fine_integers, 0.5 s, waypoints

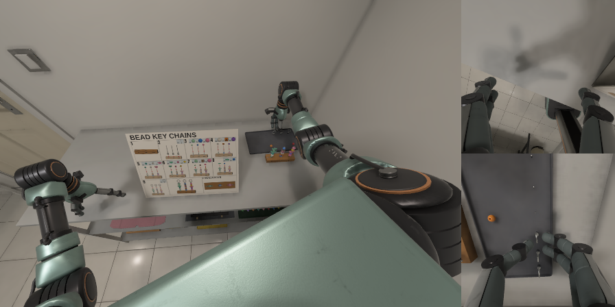R 572 -540 861, 0 0 -100, 94 -33 0, 13, tips 0 -15 146, 12 14 147, -12 14 147. L 522 340 876, 0 0 -100, 0 -100 0, 126, tips 0 75 145, 12 -74 147, -12 -74 147. Base. Camera 119 -33 1486, 52 -26 -81, -44 -90 0
57226,-53968,86101,-25614,-18144,-4,1271,0,-1548,14571,1151,1438,14692,-1151,1429,14702,52175,33975,87621,-31403,0,30,12610,0,7513,14545,1152,-7408,14654,-1151,-7408,14654,0,0,0

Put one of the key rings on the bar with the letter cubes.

57171,-54027,82894,-25625,-18152,-4,1274,0,-1551,14566,1152,1447,14688,-1152,1438,14698,52227,33977,87604,-31403,-1,43,12610,0,7516,14543,1151,-7410,14652,-1152,-7410,14652,-5,-2,-3
